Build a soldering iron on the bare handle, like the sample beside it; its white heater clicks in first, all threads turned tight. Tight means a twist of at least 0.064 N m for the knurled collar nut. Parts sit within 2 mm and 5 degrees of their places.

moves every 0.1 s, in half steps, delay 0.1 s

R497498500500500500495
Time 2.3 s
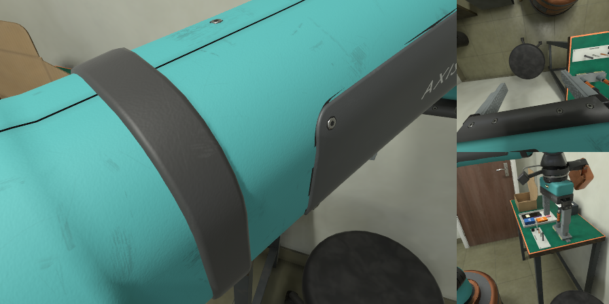C545 R556571320500600500404500527110

R489502502500496500500
R475508509500490500484
R454518520501480499500
R432526532501470499488
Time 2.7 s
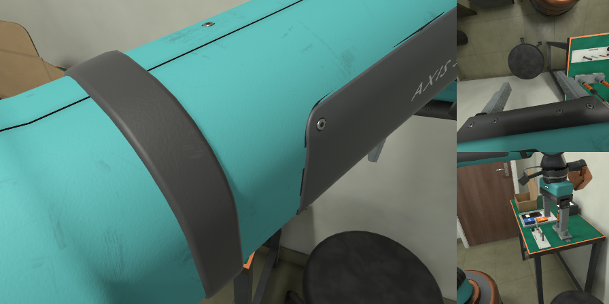C545 R554572321500600500403500524094

R413536541500462500500
R401542546500456500488
R397546550500454500500
R394546550500452500488
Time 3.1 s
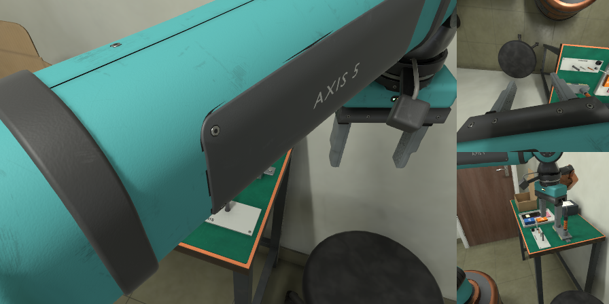C545 R541578328500600500400500503070

R394548550500452500500
R395548551501452501488
R397548550501452501500
R397548550501454501488
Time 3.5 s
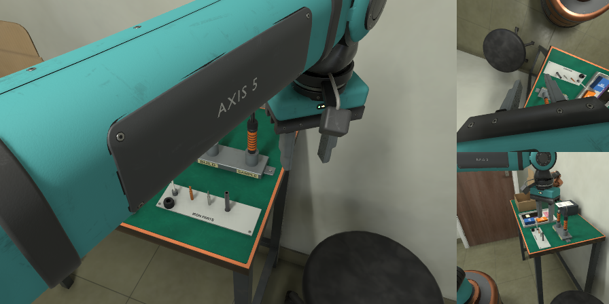C545 R523587336501600500403501475046

R396550548501454501500
R396550548501454501488
R396550548501452501500
R397550550500452500500
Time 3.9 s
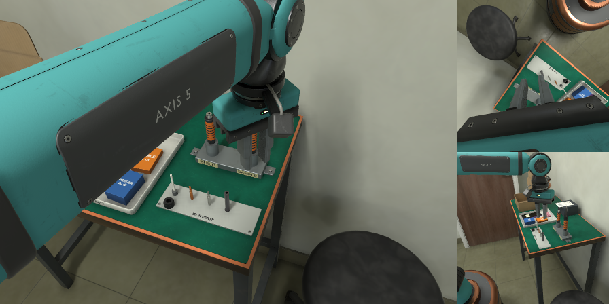C545 R506595345501600500414500450022

R397550550500452500500
R397552550501454501500
R398554549501454501500
R400556547501452501497
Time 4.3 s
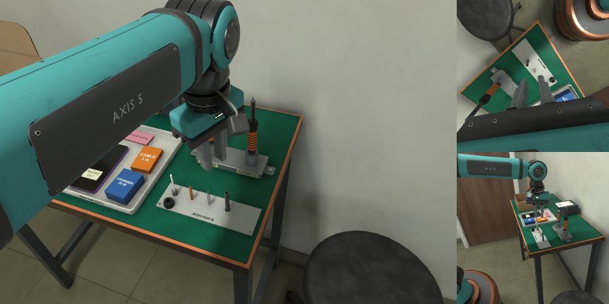C545 R489604353501600500431500428022

R404554546501454501500
R410554544500456503500
R426548537499464501500
R443540527500472500500
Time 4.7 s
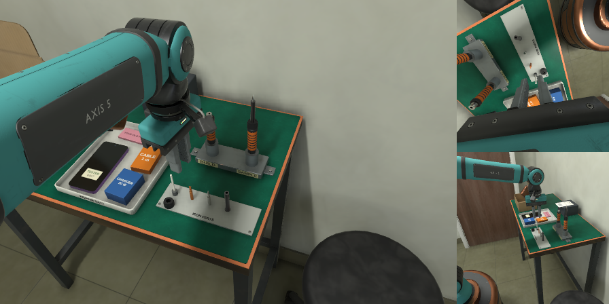C545 R473614361501600500452500412019

R464530517501480501500
R478522509501486501500
R488514505
hold
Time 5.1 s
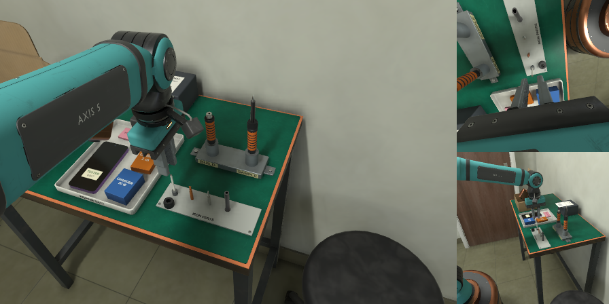C545 R467619364500600500463500407019

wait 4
R500496497
R500494497
hold
R500496497
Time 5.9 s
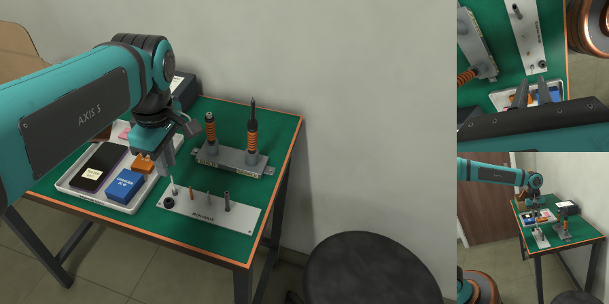C545 R467620365500600500464500407019

hold
hold
R500512497
R501530499
R501552499
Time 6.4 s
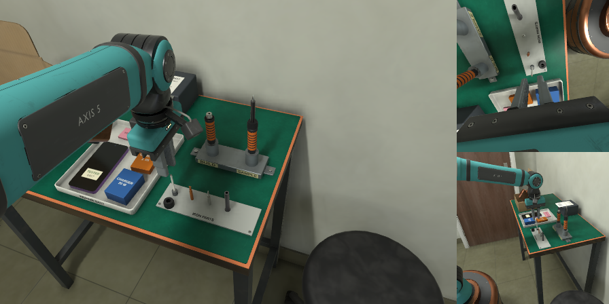C545 R467620364500600500464500407019

R501564499
R500560497
R499550499
R499536499
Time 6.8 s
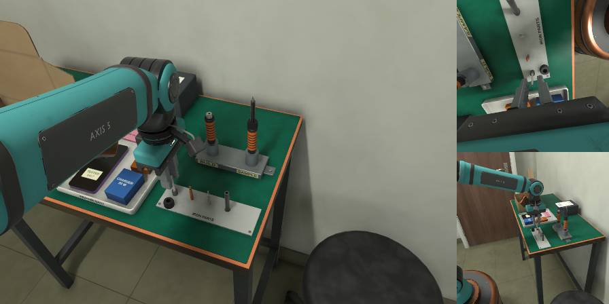C545 R467631364500600500464500407019

R499524499
hold
R500504497
hold
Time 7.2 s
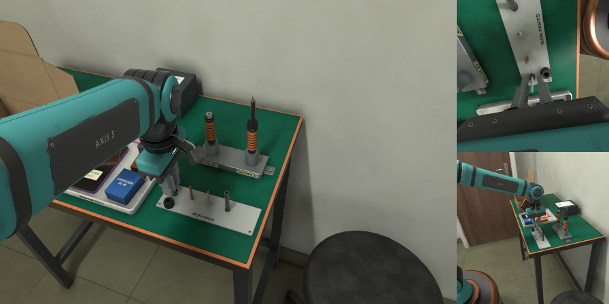C545 R467635364500600500464500407019

R501498499500500500481
R500498500
hold
hold
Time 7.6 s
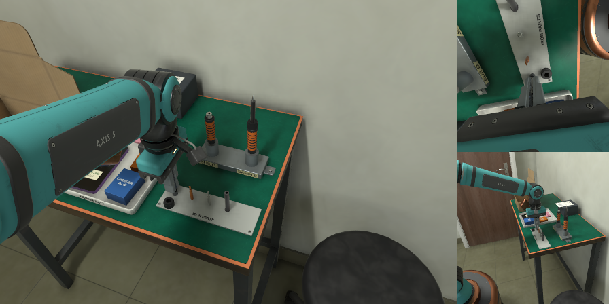C545 R467635365500600500464500407003

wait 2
R500480497
R501460499
R507430507
R516408521
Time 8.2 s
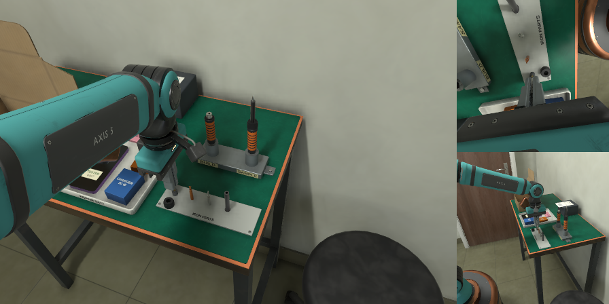C545 R467632365500600500464500407003

R530396543
R541396560
R553404576
R559414584
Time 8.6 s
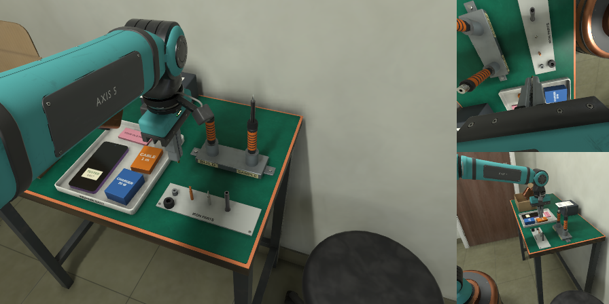C545 R472615372500600500464500407003

R562426584
R557438578
R548454565
R536470551
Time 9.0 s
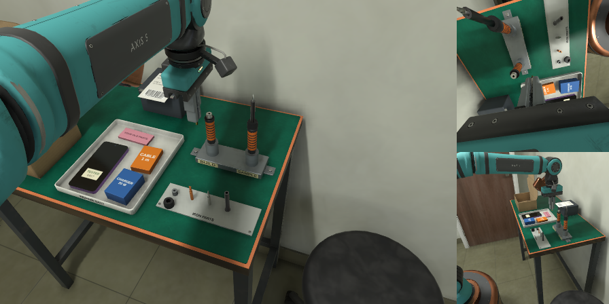C545 R482603386500600500464500407003

R524484535
R516494523
hold
hold
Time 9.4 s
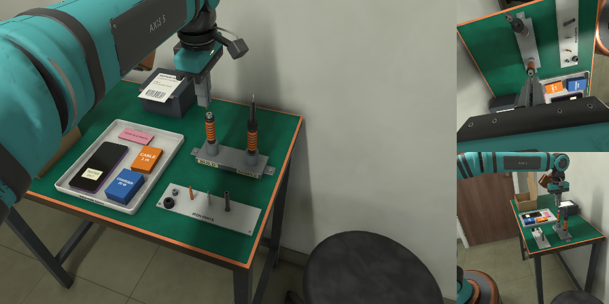C545 R486601392500600500464500407003

hold
R500498497
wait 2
R500506500
R500512500
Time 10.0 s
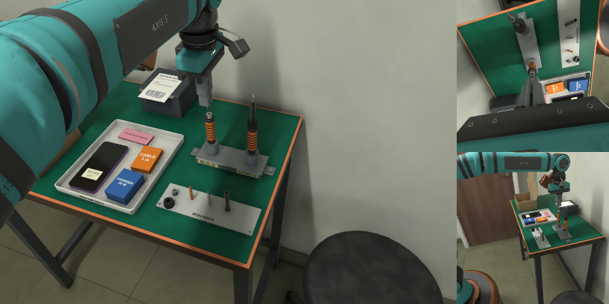C545 R486601392500600500464500407003

R501516499
R500514497
R500512497
R499508499
